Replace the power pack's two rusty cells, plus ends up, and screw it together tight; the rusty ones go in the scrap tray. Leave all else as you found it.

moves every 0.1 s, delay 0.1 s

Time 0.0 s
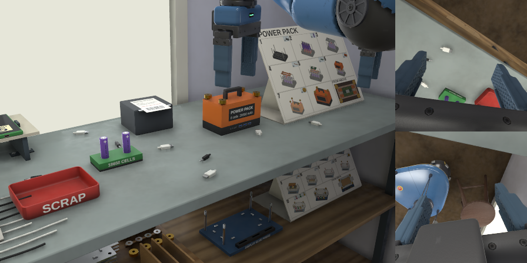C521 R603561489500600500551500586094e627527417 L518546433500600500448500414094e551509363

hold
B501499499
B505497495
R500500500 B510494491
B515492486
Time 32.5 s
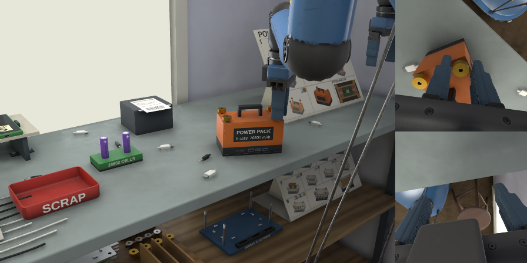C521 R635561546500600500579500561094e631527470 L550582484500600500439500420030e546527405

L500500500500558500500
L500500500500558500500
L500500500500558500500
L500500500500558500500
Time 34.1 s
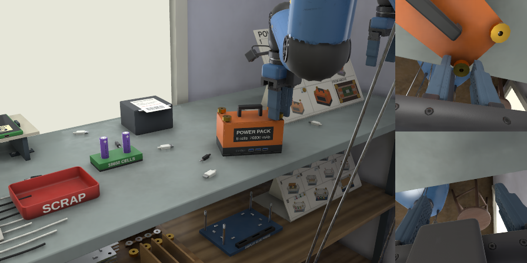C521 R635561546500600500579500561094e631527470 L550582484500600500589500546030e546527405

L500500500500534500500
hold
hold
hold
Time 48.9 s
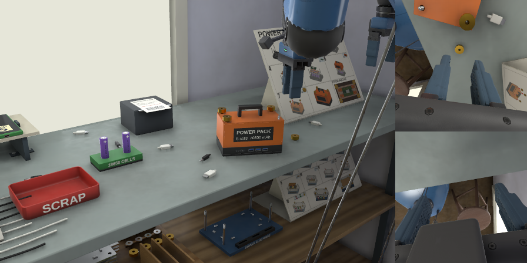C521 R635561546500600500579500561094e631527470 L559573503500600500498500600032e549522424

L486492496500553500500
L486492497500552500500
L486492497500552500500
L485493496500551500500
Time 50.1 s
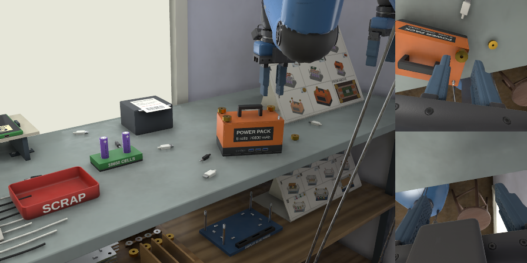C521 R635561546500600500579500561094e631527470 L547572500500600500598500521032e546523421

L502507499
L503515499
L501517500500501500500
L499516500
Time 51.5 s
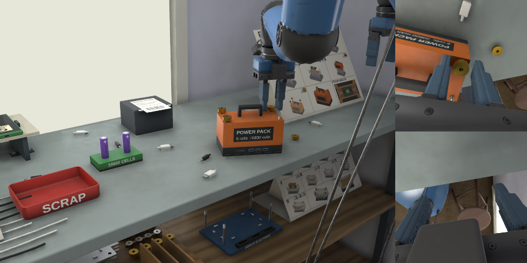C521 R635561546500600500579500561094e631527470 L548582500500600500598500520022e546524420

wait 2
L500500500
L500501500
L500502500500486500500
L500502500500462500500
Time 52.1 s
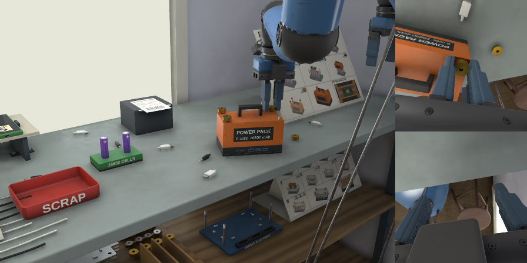C521 R635561546500600500579500561094e631527470 L548582500500600500597500523021e546524421

L500502500500447500500
L500502500500442500500
L500502500500441500500
L500502500500441500500
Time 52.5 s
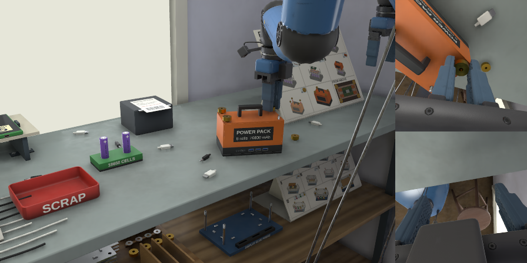C521 R635561546500600500579500561094e631527470 L548582500500600500552500585021e546524420

L500502500500441500500
L500502500500441500500
L500502500500441500500
L500502500500441500500
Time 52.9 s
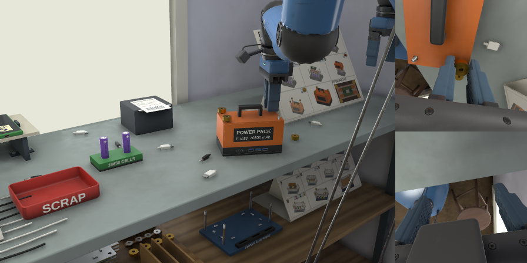C521 R635561546500600500579500561094e631527470 L548582500500600500466500594021e546524420

L500502500500441500500
L500502500500441500500
L500502500500441500500
L500502500500442500500
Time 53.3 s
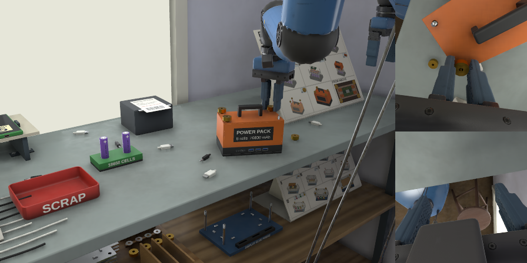C521 R635561546500600500579500561094e631527470 L548582500500600500405500532021e546524420

L500502500500442500500
L500502500500441500500
L500502500500441500500
L500502500500441500500
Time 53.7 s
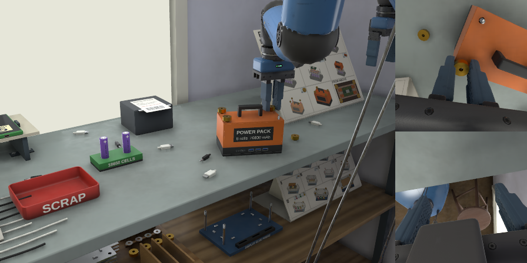C521 R635561546500600500579500561094e631527470 L548582500500600500416500446021e546524420

L500502500500441500500
L500502500500441500500
L500502500500441500500
L500502500500441500500
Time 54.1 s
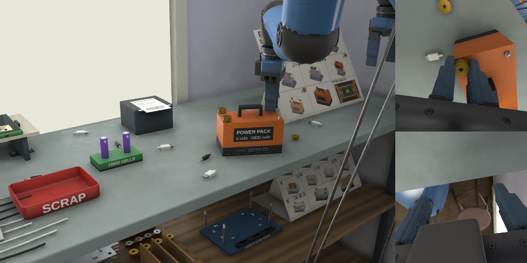C521 R635561546500600500579500561094e631527470 L548582500500600500490500401021e546524420

L500502500500441500500
L500502500500441500500
L500502500500441500500
L500502500500442500500
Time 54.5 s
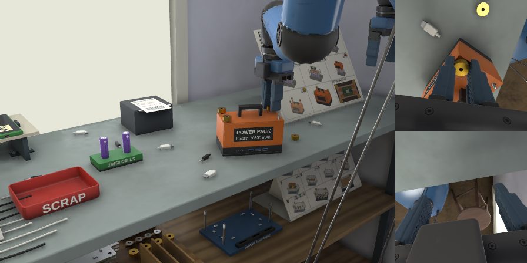C521 R635561546500600500579500561094e631527470 L548582500500600500571500430021e546524420

L500502500500455500500
L500502500500478500500
hold
hold
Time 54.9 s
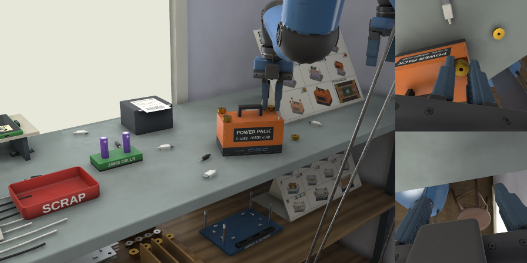C521 R635561546500600500579500561094e631527470 L548582500500600500597500475021e546524420

L500502500500500500510
L500502500500500500509
hold
hold
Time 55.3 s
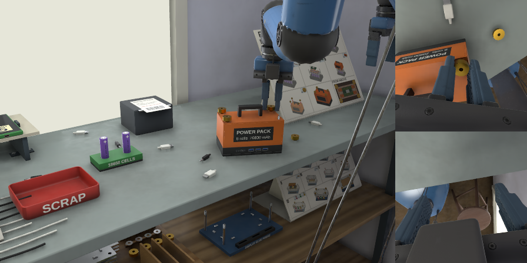C521 R635561546500600500579500561094e631527470 L548582500500600500597500475031e546524420

L500500500500504500500
L500500499500524500500
L500500499500546500500
L500500500500556500500
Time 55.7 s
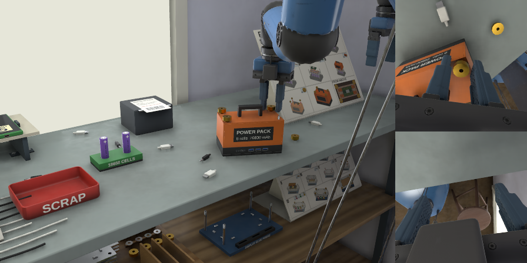C521 R635561546500600500579500561094e631527470 L548583500500600500581500442030e546524420

L500499500500558500500
L500499500500559500500
L500500500500558500500
L500500500500558500500
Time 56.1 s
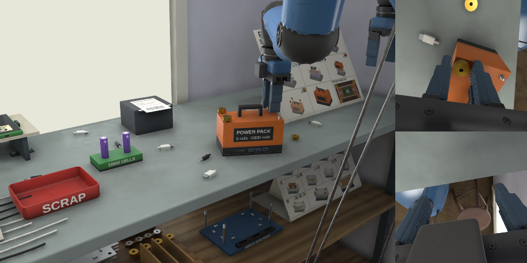C521 R635561546500600500579500561094e631527470 L548582500500600500505500400030e546524420

L500500500500558500500
L500500500500558500500
L500500499499558500500
L500500499499558500500
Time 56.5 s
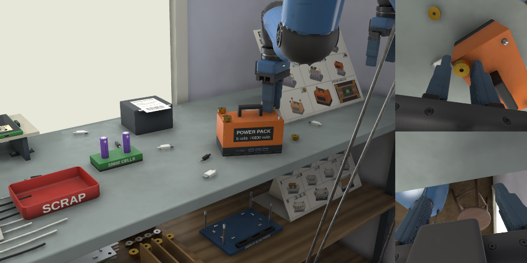C521 R635561546500600500579500561094e631527470 L548582500500600500425500434030e546524420

L500500500500558500500
L500500500500558500500
L500499500500559500500
L500499500500558500500
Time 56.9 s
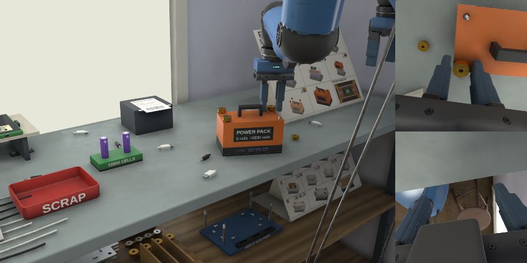C521 R635561546500600500579500561094e631527470 L548582500500600500401500517030e546524420

L500500500500558500500
L500500500500558500500
L500500500500558500500
L500500500500558500500
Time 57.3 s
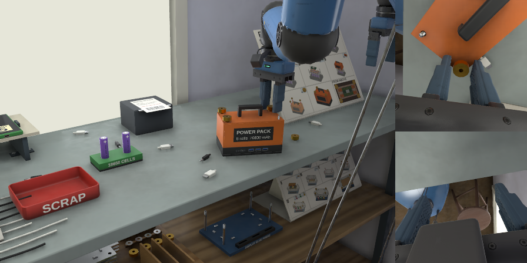C521 R635561546500600500579500561094e631527470 L548582500500600500452500588030e546524420

L500500500500558500500
L500499500500558500500
L500499500500558500500
L500500500500558500500
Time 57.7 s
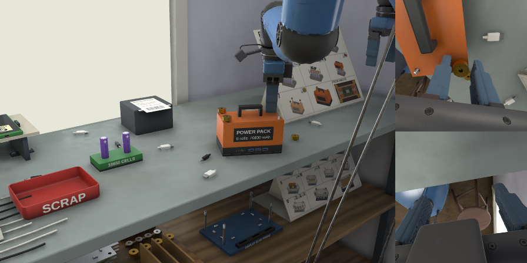C521 R635561546500600500579500561094e631527470 L548582500500600500538500592030e546524420

L500500499500558500500
L500500500500558500500
L500500500500554500500
L500499500500534500500
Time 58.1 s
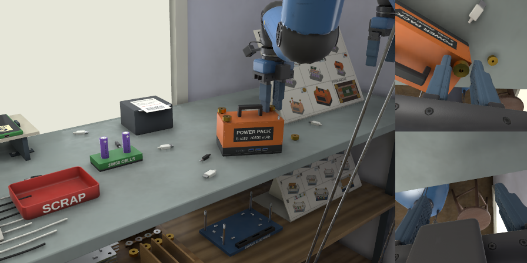C521 R635561546500600500579500561094e631527470 L548582500500600500595500530030e546524420

hold
hold
L500500500500500500500
hold
L500500500500500500482
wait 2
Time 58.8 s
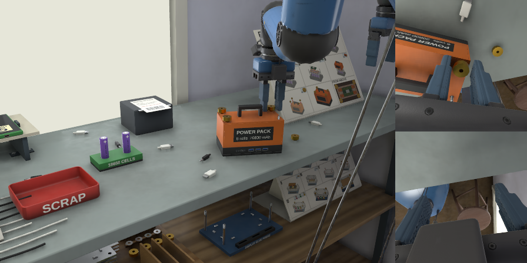C521 R635561546500600500579500561094e631527470 L548582500500600500598500520030e546524421

hold
hold
hold
L500500499500496500500
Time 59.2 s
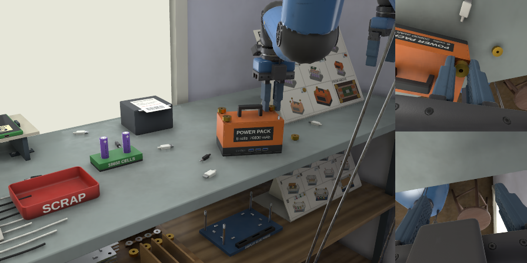C521 R635561546500600500579500561094e631527470 L548582500500600500598500520020e546524421

L501500499500475500500
L501500499500453500500
L501500499500444500500
L501500499500442500500
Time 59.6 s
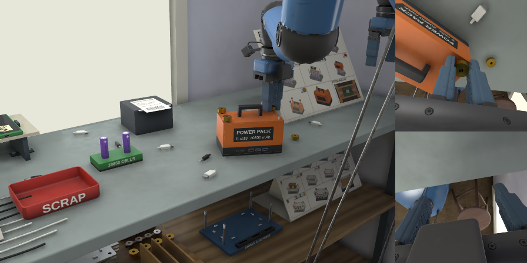C521 R635561546500600500579500561094e631527470 L548582500500600500569500572020e546524420

L500500499500442500500
L500500499500442500500
L501500499500442500500
L501500500500442500500
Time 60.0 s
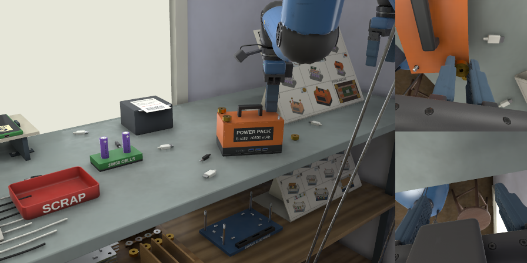C521 R635561547500600500579500561094e631527470 L548582500500600500487500599020e546524420

L501500500500442500500
L501500499500441500500
L500500499500442500500
L500500499500442500500
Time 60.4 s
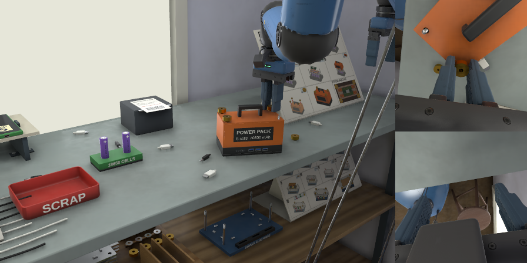C521 R635561546500600500579500561094e631527470 L548582500500600500415500552020e546524420

L500500499500442500500
L501500499500442500500
L501500499500442500500
L501500499500442500500
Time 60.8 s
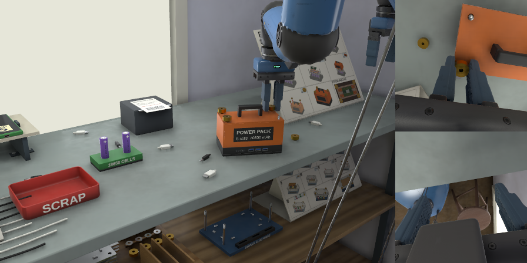C521 R635561546500600500579500561094e631527470 L548582500500600501406500466020e546524420

L501500499500442500500
L501500499500442500500
L500500499500442500500
L500500499500441499500
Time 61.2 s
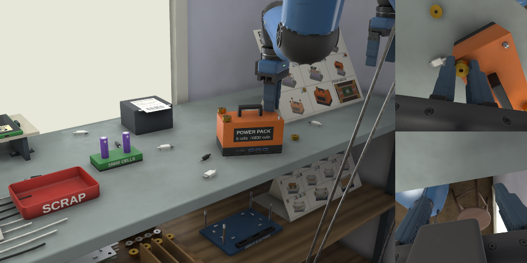C521 R635561547500600500579500561094e631527470 L548582500500600500468500405020e546524420

L501500499500442499500
L501500500500442500500
L501500500500442500500
L500500499500442500500
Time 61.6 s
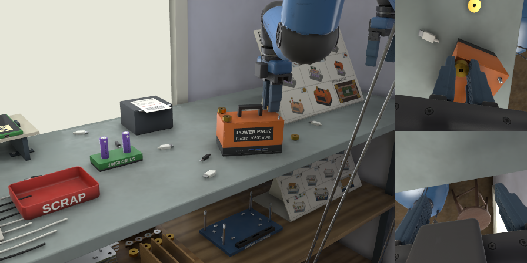C521 R635561546500600500579500561094e631527470 L548582500500600500554500416020e546524420

L500500499500442500500
L500500499500446500500
L501500499500467500500
L501500499500488500500
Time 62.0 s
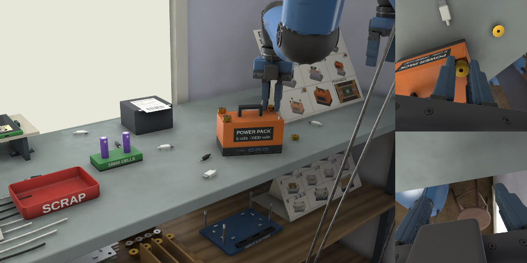C521 R635561547500600500579500561094e631527470 L548582500500600500596500474020e546524420

hold
hold
L500500500500501500510
hold
hold
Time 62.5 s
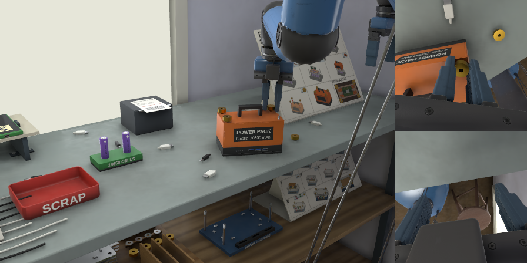C521 R635561546500600500579500561094e631527470 L548582500500600500597500476020e546524420

hold
hold
hold
L500499500500504500500
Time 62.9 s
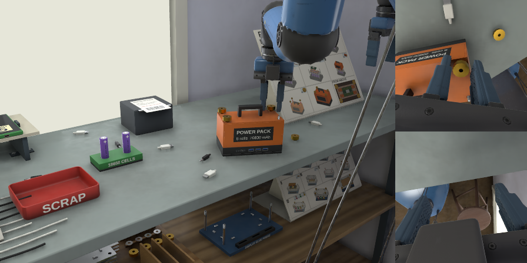C521 R635561546500600500579500561094e631527470 L548582500500600500597500475030e546524420

L501499500500525500500
L500499500500547500500
L500500500500556500500
L500500499500558500500
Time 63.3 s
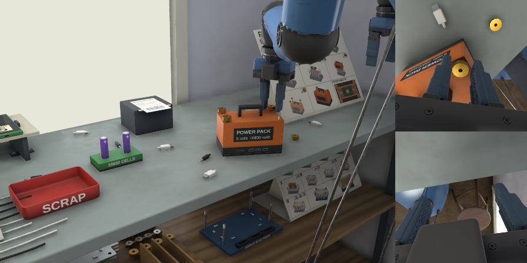C521 R635561546500600500579500561094e631527470 L548582500500600500574500433030e546524420

L500500499500558500500
L500500500500558500500
L500500500499558500500
L500499500499558500500
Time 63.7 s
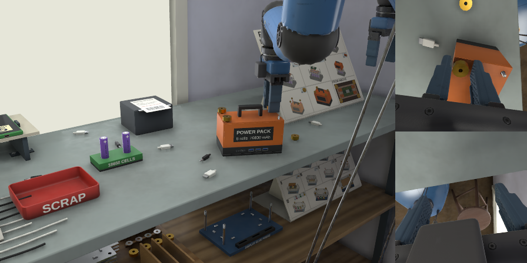C521 R635561546500600500579500561094e631527470 L548582500500600500494500400030e546524420

L500499500500558500500
L500500500500558500500
L500500500500558500500
L500500500500558500500
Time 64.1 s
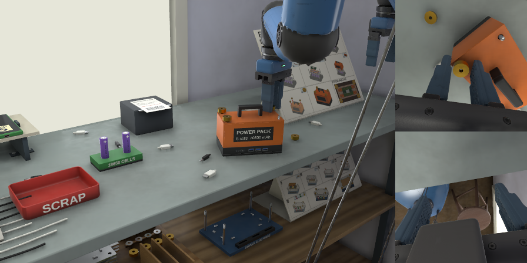C521 R635561546500600500579500561094e631527470 L548582500500600500418500442030e546524420

L500500500500558500500
L500500500500559500500
L500499500500558500500
L500499500500558500500
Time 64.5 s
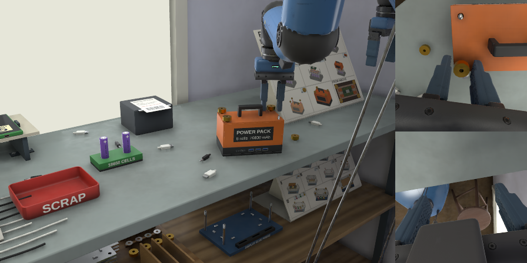C521 R635561546500600500579500561094e631527470 L548582500500600500404500528030e546524420

L500500499500558500500
L500500499500558500500
L500500500500558500500
L500500500500558500500
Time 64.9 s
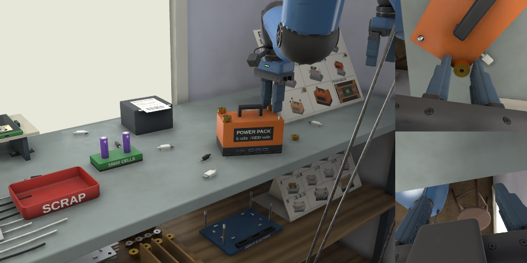C521 R635561546500600500579500561094e631527470 L548582500500600500462500592030e546524420

L500500500500558500500
L500500500500558500500
L500499500500558500500
L500499500500558500500
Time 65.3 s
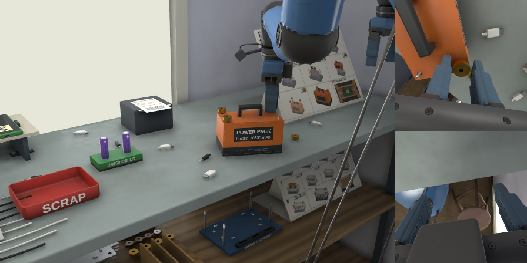C521 R635561546500600500579500561094e631527470 L548582500500600500548500588030e546524420

L500500500500559500500
L500500500500554500500
L500500500501533500500
L500499500501511500500
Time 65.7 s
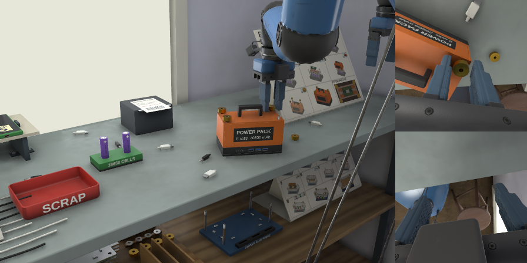C521 R635561546500600500579500561094e631527470 L548582500500600500597500525030e546524420

L500500499500502500500
L500500500
hold
hold
